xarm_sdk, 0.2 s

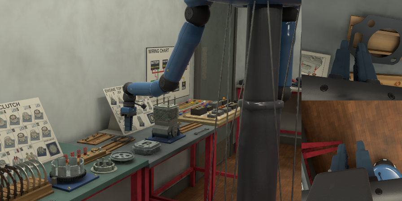R 364 -390 1064, 44 -26 -86, -74 -65 -18, 17. L 498 457 840, -7 5 -100, -77 64 8, 13. Base. Camera -1556 812 1349, 96 -23 -17, -23 -97 0
right.set_servo_cartesian([364.4, -389.7, 1064.4, -168.0, -28.8, -54.6])
right.set_gripper_position(158)
left.set_servo_cartesian([498.4, 457.4, 840.1, 175.2, -0.1, -129.8])
left.set_gripper_position(117)
base.move(0.0, 0.0, 0.0)

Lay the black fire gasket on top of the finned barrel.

right.set_servo_cartesian([364.3, -389.7, 1064.4, -168.0, -28.8, -54.6])
left.set_servo_cartesian([496.2, 457.7, 822.9, 174.9, 0.2, -129.7])
base.move(0.0, 0.2, 0.0)
